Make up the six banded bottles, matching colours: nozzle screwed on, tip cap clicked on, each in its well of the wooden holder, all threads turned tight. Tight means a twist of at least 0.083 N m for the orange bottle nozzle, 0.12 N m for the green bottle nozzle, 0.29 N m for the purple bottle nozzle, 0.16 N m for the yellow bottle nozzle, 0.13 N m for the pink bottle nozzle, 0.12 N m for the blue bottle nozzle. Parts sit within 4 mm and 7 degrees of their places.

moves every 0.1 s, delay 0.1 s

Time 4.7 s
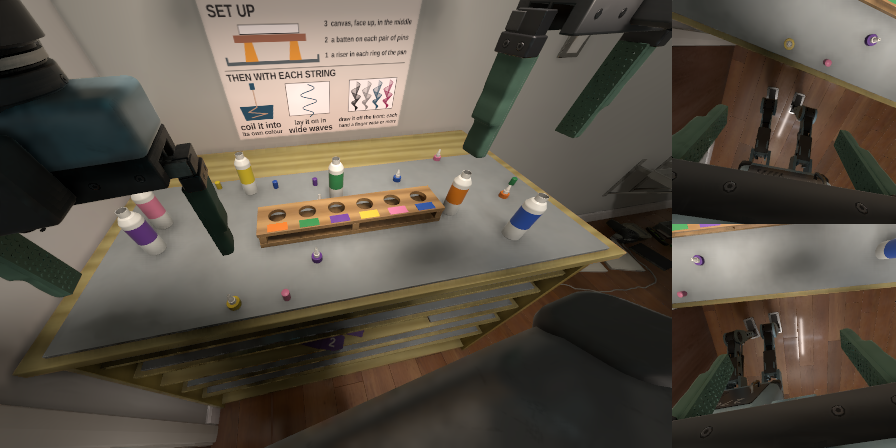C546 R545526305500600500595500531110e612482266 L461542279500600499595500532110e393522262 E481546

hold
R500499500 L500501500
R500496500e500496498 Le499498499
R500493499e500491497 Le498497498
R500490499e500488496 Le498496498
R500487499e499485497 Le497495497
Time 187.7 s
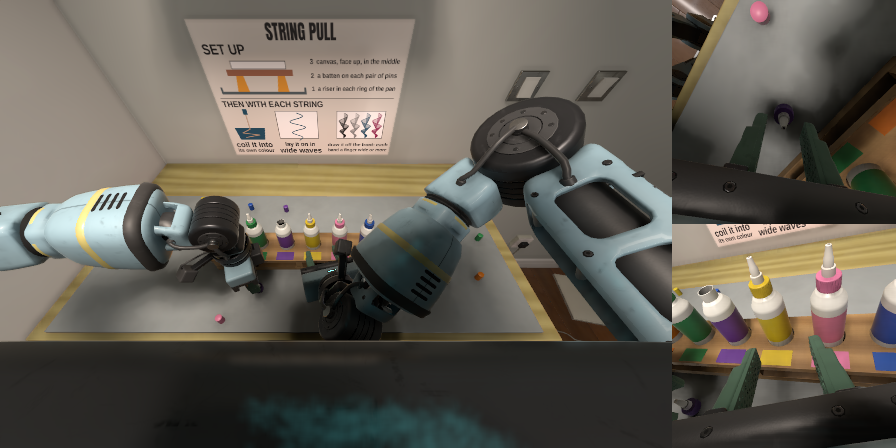C549 R491612324477546586596500526050e555539310 L452628311500600500461500592035e378556288 E500550

L500516500
L500509501
L500505500500500500493
hold
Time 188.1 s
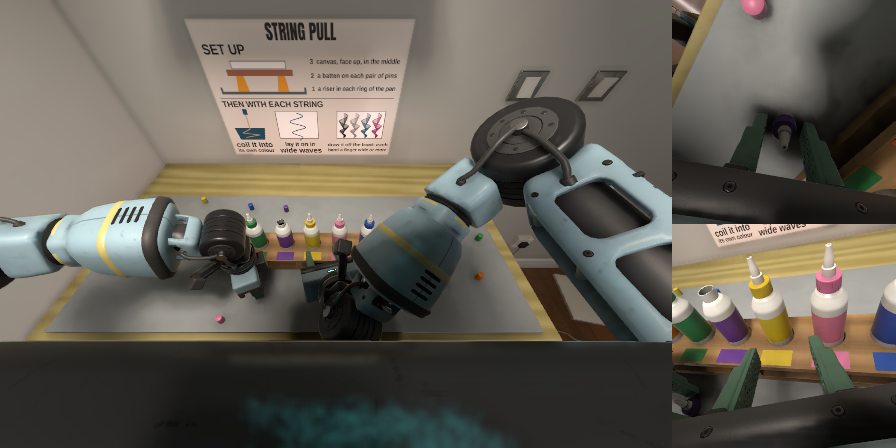C549 R491612324477546586596500526050e555539310 L452634311500600500461500592035e379559288 E500550

L500500500500500500493
L500499501500500500493
hold
L500500500500500500493
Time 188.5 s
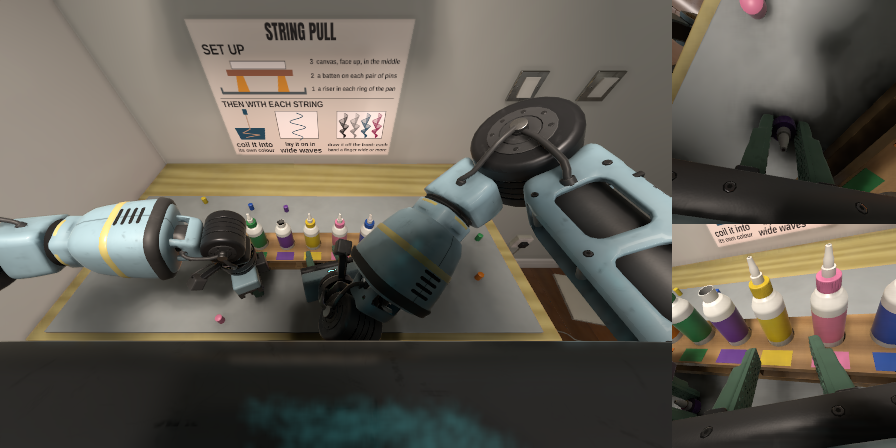C549 R491612324476546586596500526050e555539310 L452635311500600500461500592024e379560288 E500550

hold
hold
L500499500
L500493501500497500500
L501486503500493500500e501491502
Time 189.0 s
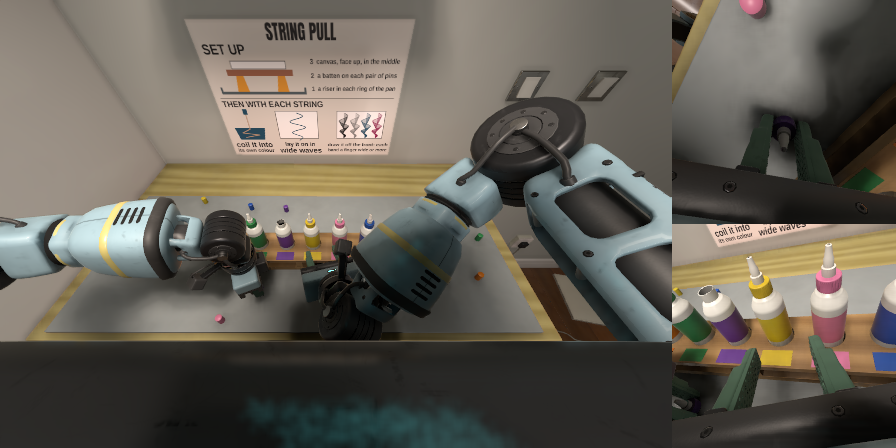C549 R491612324477546586596500526050e555539310 L452635311500600500461500592023e379560288 E500550

L504480506500484500500
L506475508500474500500
L507473511500465500500
R499500500 L508470514500459500500
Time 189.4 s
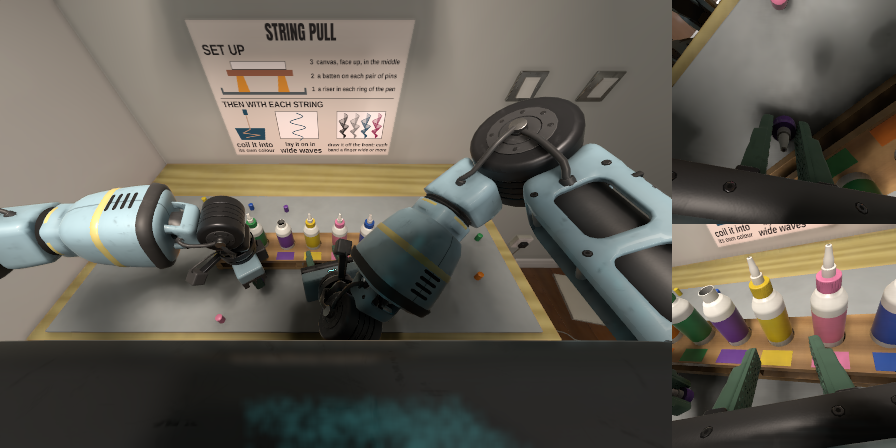C549 R491613324477546586596500526050e555539310 L453627313500600500441500580023e380556289 E500550

R494500500 L509470515500456500500e509489509
R487500500 L509471515500456500500e510487510
R477500500 L509472515500455500500e511488510
R469501499 L509473515500454500500e511489509
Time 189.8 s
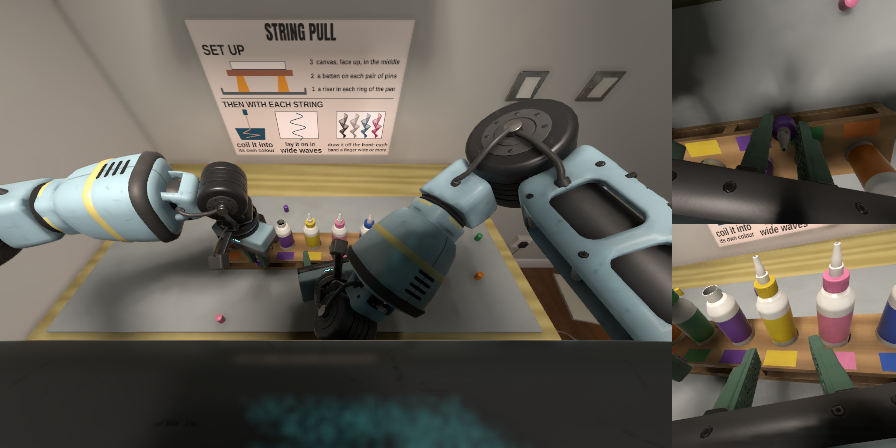C549 R489613325477546586597500526050e553540309 L457614319500600500404500530023e383552293 E500550

R467501499 L509472516500454500500e511489509
R469501500e481513496 L509474515500454500500e512489509
R477501500e490516498 L510480515500453500500e512491509
R486499500e495513499 L510484517500451500500e513493509
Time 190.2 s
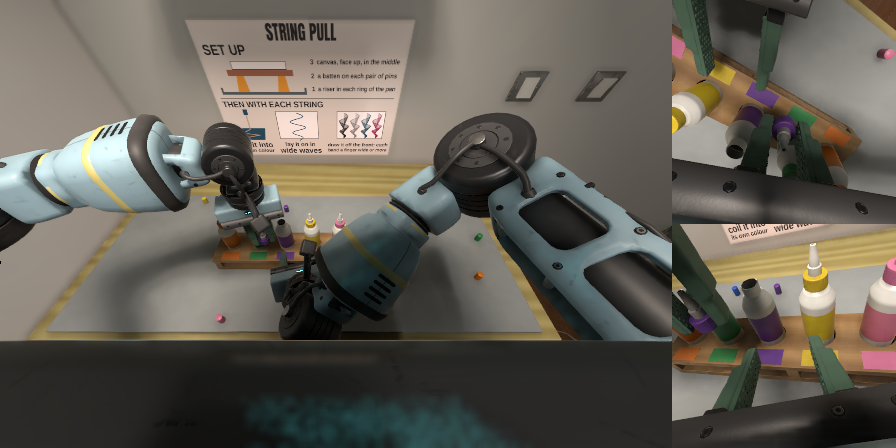C549 R475613325477546586597500526050e543544308 L461602326500600500407500462023e388547297 E500550

R493500500e498507500 L510491517500450500500e513496509
Re499502500 L510493517500450500500e514496508
L509494514501457500500
L508495512501464500500
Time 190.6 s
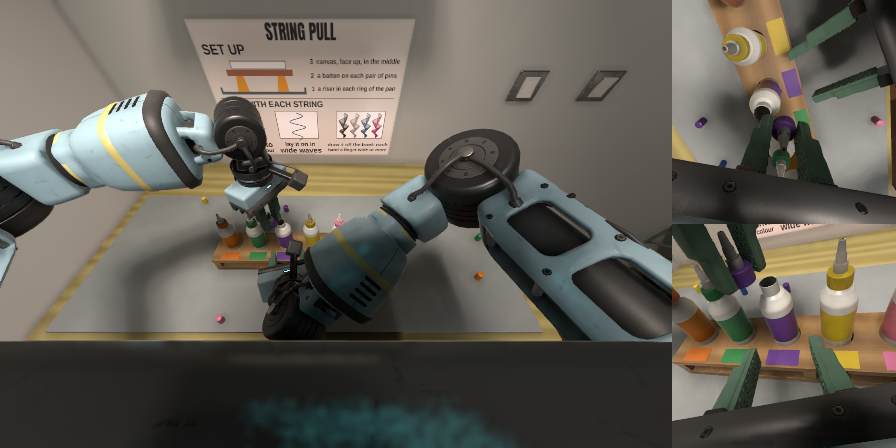C549 R471613325477546586597500526050e542547308 L466597333500600499457499410023e394544300 E500550

L505497509500473499500
L503498506500483499500
L502499502500492500500
L501500500
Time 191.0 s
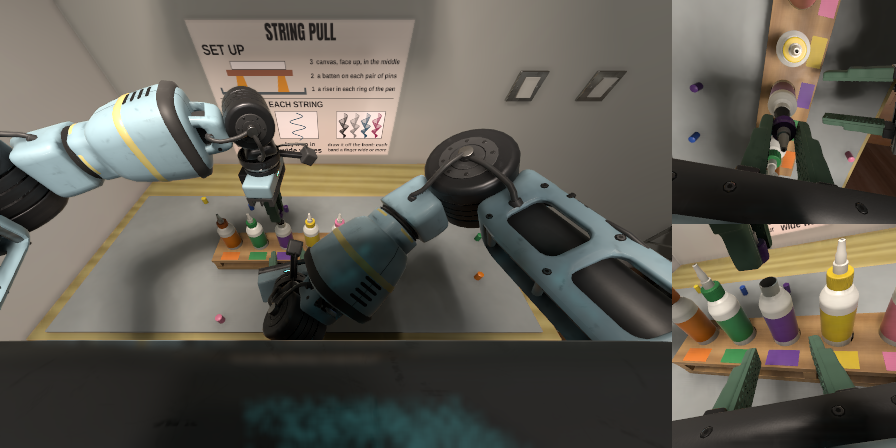C549 R471613325476546586596500526050e542547308 L468595337500600500498500400023e397544302 E500550

hold
hold
R498502506 L499507501
R496503513 L500513501
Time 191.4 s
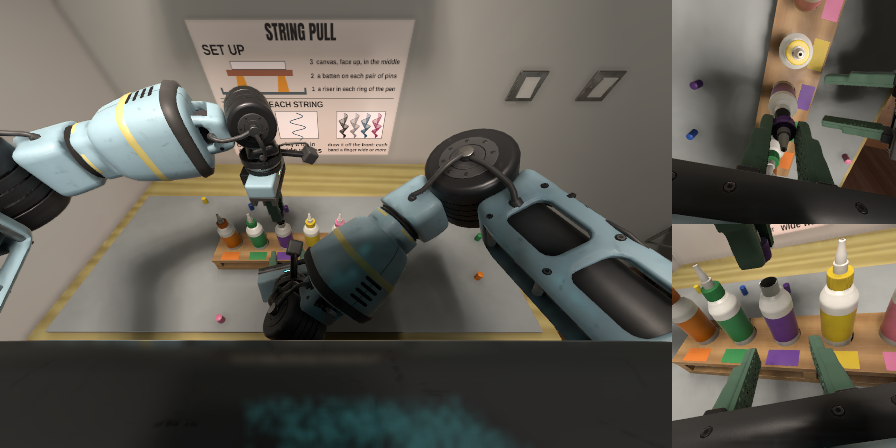C549 R471613325476546586596500526050e542547308 L468595337500600500499500400023e398544302 E500550

R493505520 L500514501
R492506525 L500510500
R492506525 L499508500
R493505523 L500507500
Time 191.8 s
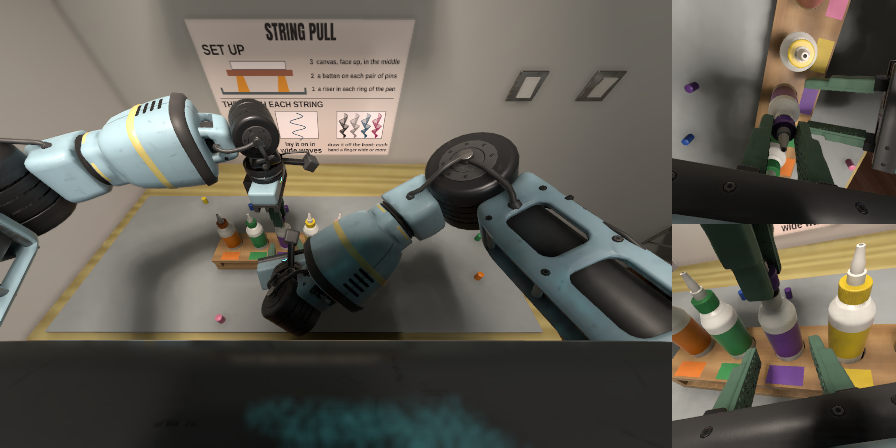C549 R469615333477546586597500526050e543549308 L468600337500600500499500400023e398546302 E500550

R495504516e503508500
R497503510e504510500
R499501505e503507500
hold
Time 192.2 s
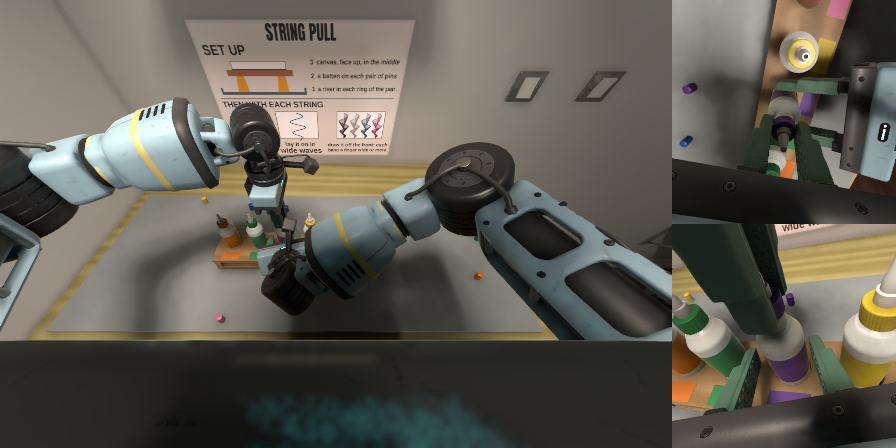C549 R467617340477546586596500526050e544552308 L468602337500600500499500400023e398547303 E500550

hold
hold
L500500500
L500498500
L501498500
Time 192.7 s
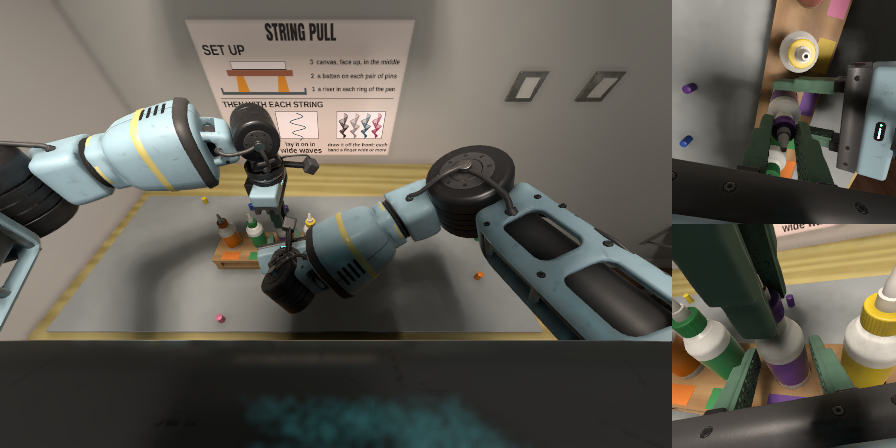C549 R467617341476546586596500526050e544552308 L468602337500600500499500400023e398547302 E500550

hold
L500502500
L500504500
L500504500
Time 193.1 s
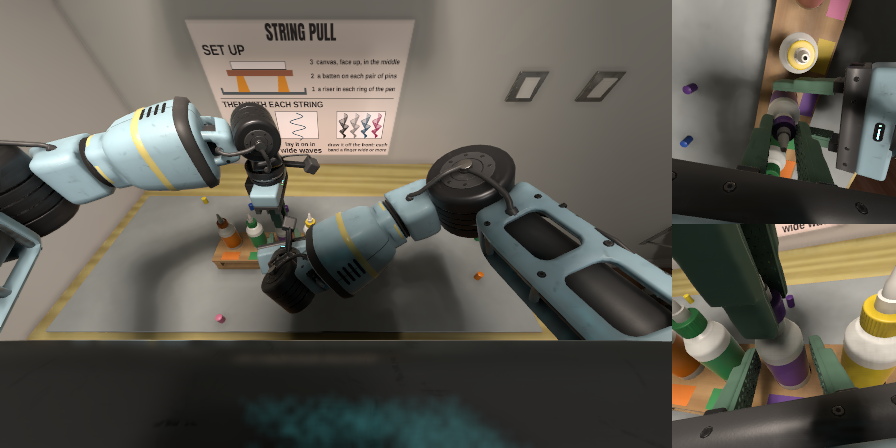C549 R467617341476546586596500526050e544552308 L468602337500600500499500400023e398547303 E500550

hold
hold
L499500500
L499498500
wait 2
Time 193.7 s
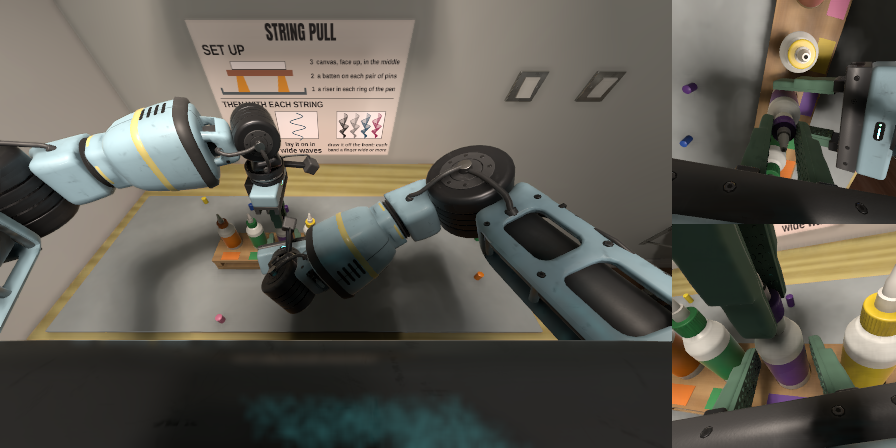C549 R467617341476546586596500526050e544552308 L468601337500600500499500400023e398547302 E500550

L500501500
L500503500
L499503500
L498502500
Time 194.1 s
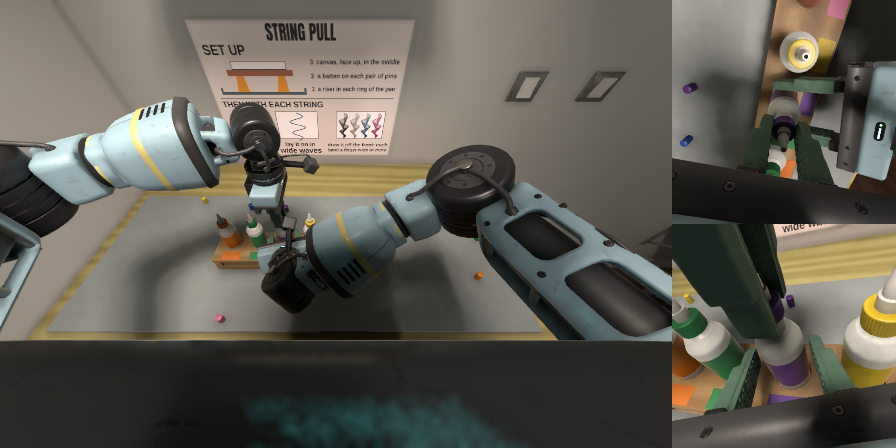C549 R467617341476546586596500526050e544552308 L468602337500600500499500400023e398547302 E500550

L499501501
L501500502
L502500501
L503500500
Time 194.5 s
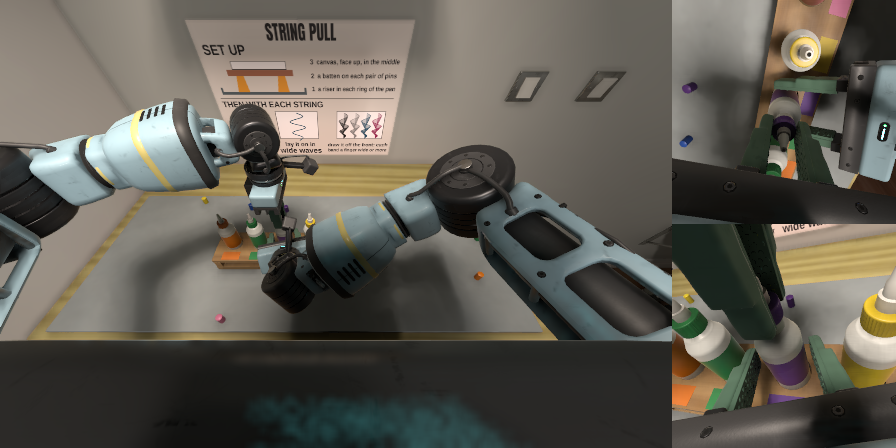C549 R467617341476546586596500526050e544552308 L468602338500600500499500400023e398547302 E500550

L502500498
L500500497
L498500498
L498500499
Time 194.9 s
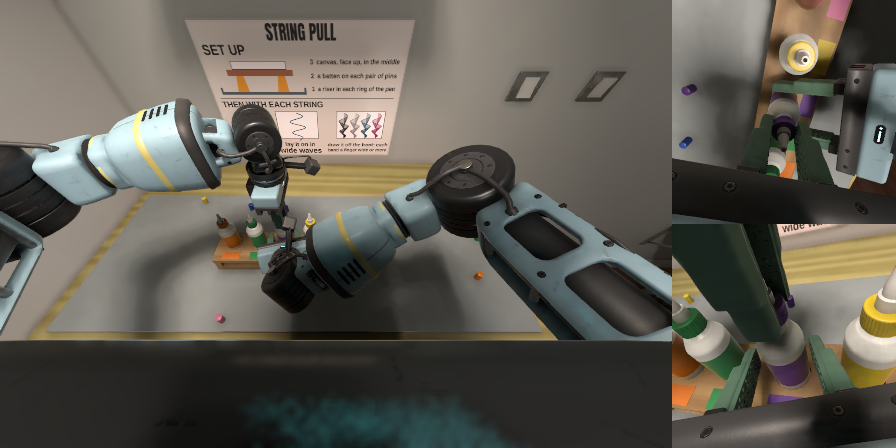C549 R467617341476546586596500526050e544552308 L469602337500600500499500400023e398547303 E500550

L498500500
L498500501
L500501502
L502501501
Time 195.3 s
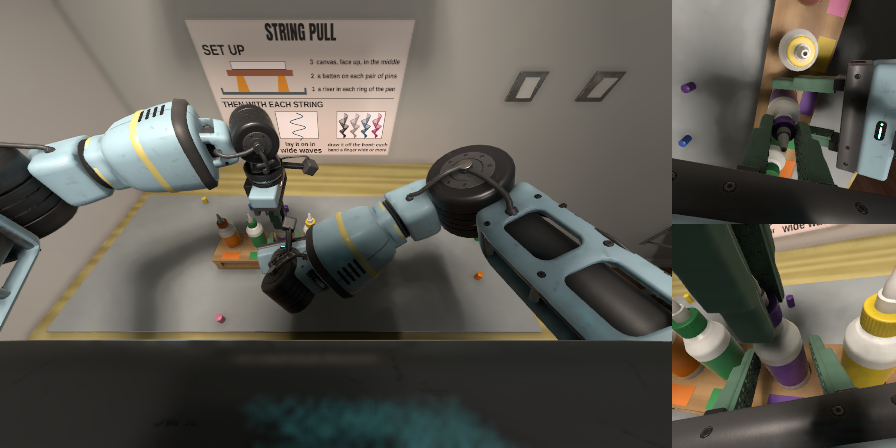C549 R467617341476546586596500526050e544552308 L468602337500600500499500400023e397547302 E500550

hold
hold
hold
R500500500500500500493 L500503500
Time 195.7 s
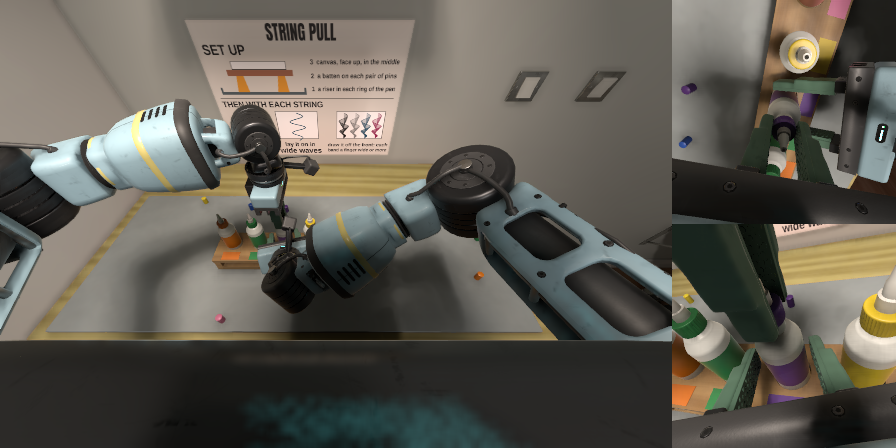C549 R467617341476546586596500526050e544552308 L468602337500600500499500400023e398548302 E500550

L500504500500503500500
R500500500500500500493 L500504500500522500500
L500502500500543500500
R499500500500500500493 L500502500500553500500e499497500
